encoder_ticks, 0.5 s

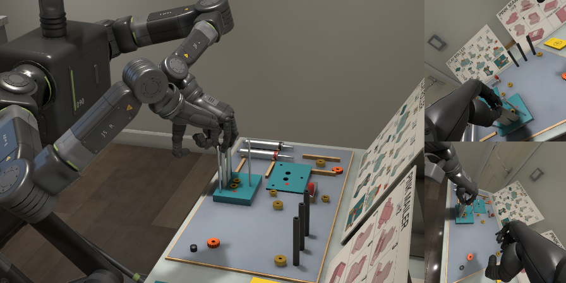R joints 71 53 -37 104 88 -89 -6, 481 -238 244, 0 1 -100, 64 76 0, 20, tips 17 23 106, 17 71 107, 6 44 74, -10 41 66, -21 39 60. L joints 106 16 -102 115 54 -87 105, 457 -13 147, 12 1 -99, -99 -3 -12, 0, tips 15 -39 124, 24 -52 125, 6 -53 125, -10 -42 56, -22 -41 51. Torso joints 253. Base. Camera 895 -1253 821, -31 84 -45, 94 32 -6
2859,2651,1630,3232,3047,1033,1980,20,17,23,106,17,71,107,6,44,74,-10,41,66,-21,39,60,3257,2228,889,3359,2657,1053,3242,0,15,-39,124,24,-52,125,6,-53,125,-10,-42,56,-22,-41,51,253,0,0,2048

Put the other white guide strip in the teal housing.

2859,2651,1629,3232,3047,1033,1980,20,17,23,106,17,71,107,7,44,74,-10,41,65,-21,39,59,3250,2232,890,3346,2664,1063,3229,0,16,-53,119,21,-43,121,5,-45,121,-10,-42,56,-21,-41,51,252,0,0,2048
